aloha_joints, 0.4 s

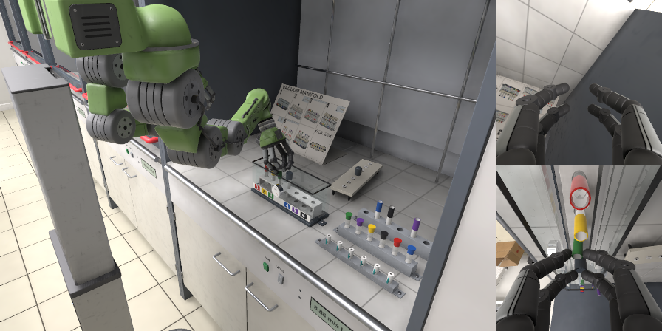R joints -34 33 29 36 88 150 140, 560 -15 131, 3 -53 -85, 100 5 0, 15, tips 19 -18 147, 18 13 145, -18 11 144, -18 -10 144. L joints 30 -9 72 71 126 140 36, 509 443 267, 37 20 -91, -50 87 -1, 29, tips 18 22 147, 18 -23 146, -18 -22 146, -18 22 146. Torso joints 831. Base. Camera -170 -800 695, 53 72 -46, 80 -60 -1
[0.523, -0.150, 1.257, 1.237, 2.204, 2.449, 0.627, 0.23, 0.018, 0.022, 0.147, 0.018, -0.023, 0.146, -0.018, -0.022, 0.146, -0.018, 0.022, 0.146, -0.589, 0.584, 0.513, 0.634, 1.539, 2.620, 2.446, 0.12, 0.019, -0.018, 0.147, 0.018, 0.013, 0.145, -0.018, 0.011, 0.144, -0.018, -0.010, 0.144, 0.831, 0.000, 0.000, 0.000]

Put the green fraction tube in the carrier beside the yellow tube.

[0.523, -0.152, 1.259, 1.239, 2.203, 2.451, 0.626, 0.23, 0.018, 0.022, 0.147, 0.018, -0.023, 0.146, -0.018, -0.022, 0.146, -0.018, 0.022, 0.146, -0.576, 0.542, 0.683, 0.565, 1.443, 2.718, 2.302, 0.23, 0.019, -0.020, 0.147, 0.018, 0.023, 0.147, -0.018, 0.017, 0.146, -0.018, -0.017, 0.146, 0.831, 0.000, 0.000, 0.000]
